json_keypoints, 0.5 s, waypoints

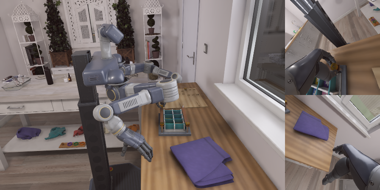R 140 -527 201, 0 0 -100, 96 -27 0, 96, tips 15 -12 123, 21 106 124, 4 106 125, -13 107 122, -28 104 102. L 388 106 94, -3 -2 -100, 96 29 -3, 18, tips 14 -30 124, 24 -64 125, 6 -62 125, -10 -43 56, -22 -42 51. Base. Camera 113 -1178 755, 10 91 -40, 99 -13 -5
{"right": {"points": [139.9, -527.2, 321.3, 84.1, -511.4, 201.3, 195.9, -542.4, 201.3], "thumb": [15.0, -12.1, 123.1], "index": [21.1, 105.7, 124.2], "middle": [4.0, 106.3, 125.3], "ring": [-12.5, 106.7, 121.6], "little": [-28.1, 104.4, 102.2]}, "left": {"points": [391.5, 108.4, 213.5, 406.1, 111.3, 92.9, 369.8, 100.3, 94.2], "thumb": [14.3, -30.4, 123.8], "index": [23.9, -64.5, 124.7], "middle": [6.1, -62.0, 124.7], "ring": [-10.0, -43.3, 55.9], "little": [-22.0, -42.2, 50.7]}, "base": [0.0, 0.0, 0.000]}

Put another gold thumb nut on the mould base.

{"right": {"points": [139.2, -527.3, 321.6, 84.0, -511.4, 201.3, 195.8, -542.4, 201.8]}, "left": {"points": [391.0, 103.1, 214.0, 396.5, 97.9, 93.7, 380.3, 114.0, 94.4], "thumb": [16.1, -52.9, 115.7], "index": [21.7, -54.0, 120.9], "middle": [5.7, -49.1, 118.7], "ring": [-10.0, -43.5, 55.7], "little": [-21.5, -41.6, 51.0]}, "base": [0.0, 0.3, 0.000]}
